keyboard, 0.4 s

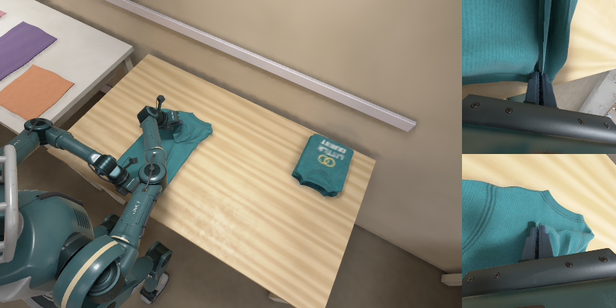R -206 1008 686, 45 80 40, 87 -49 2, 3. L -315 1020 329, 49 82 -30, 70 -57 -42, 3. Base. Camera 1844, 3 89 46, 100 -3 0

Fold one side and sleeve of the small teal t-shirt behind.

R> a2 f1 w1 z2 L> z3
